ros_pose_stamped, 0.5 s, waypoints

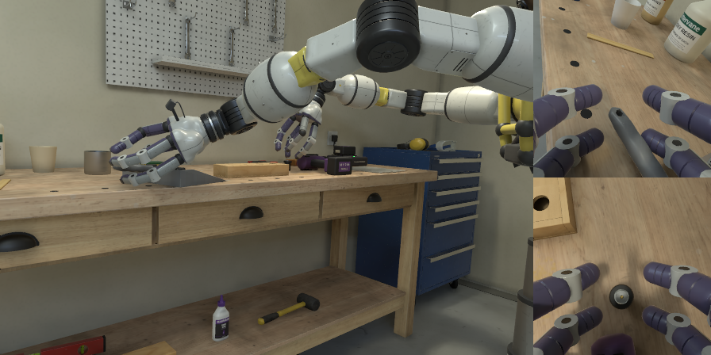R 928 -231 969, 31 39 -87, 78 -62 0, 50, tips 29 -38 234, 29 38 235, -29 38 235, -29 -38 235. L 1138 556 945, 79 45 -41, 60 -71 37, 46, tips 29 36 235, 29 -36 235, -29 -35 235, -29 36 235. Camera 381 1450 1044, 36 -93 -11, -93 -36 4
right_pose: {position: {x: 0.9284, y: -0.2314, z: 0.9687}, orientation: {x: -0.870, y: -0.421, z: -0.230, w: 0.112}}
right_gripper: {position: 0.0496}
right_thumb: {thumb_x: 0.0295, thumb_y: -0.0376, thumb_z: 0.2343}
right_index: {index_x: 0.0295, index_y: 0.0375, index_z: 0.2346}
right_middle: {middle_x: -0.0295, middle_y: 0.0375, middle_z: 0.2346}
right_ring: {ring_x: -0.0295, ring_y: -0.0375, ring_z: 0.2346}
left_pose: {position: {x: 1.1377, y: 0.5564, z: 0.9447}, orientation: {x: -0.749, y: -0.382, z: -0.541, w: 0.027}}
left_gripper: {position: 0.0459}
left_thumb: {thumb_x: 0.0295, thumb_y: 0.0357, thumb_z: 0.2347}
left_index: {index_x: 0.0295, index_y: -0.0359, index_z: 0.2347}
left_middle: {middle_x: -0.0295, middle_y: -0.0353, middle_z: 0.2347}
left_ring: {ring_x: -0.0295, ring_y: 0.0363, ring_z: 0.2346}

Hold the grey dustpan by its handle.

right_pose: {position: {x: 0.9285, y: -0.2310, z: 0.9688}, orientation: {x: -0.871, y: -0.421, z: -0.229, w: 0.112}}
right_gripper: {position: 0.0498}
right_thumb: {thumb_x: 0.0295, thumb_y: -0.0375, thumb_z: 0.2351}
right_index: {index_x: 0.0295, index_y: 0.0379, index_z: 0.2347}
right_middle: {middle_x: -0.0295, middle_y: 0.0379, middle_z: 0.2347}
right_ring: {ring_x: -0.0295, ring_y: -0.0379, ring_z: 0.2347}
left_pose: {position: {x: 1.0587, y: 0.5655, z: 0.9373}, orientation: {x: -0.709, y: -0.504, z: -0.493, w: 0.004}}
left_gripper: {position: 0.0456}
left_thumb: {thumb_x: 0.0295, thumb_y: 0.0357, thumb_z: 0.2348}
left_index: {index_x: 0.0295, index_y: -0.0354, index_z: 0.2349}
left_middle: {middle_x: -0.0295, middle_y: -0.0355, middle_z: 0.2349}
left_ring: {ring_x: -0.0295, ring_y: 0.0352, ring_z: 0.2346}
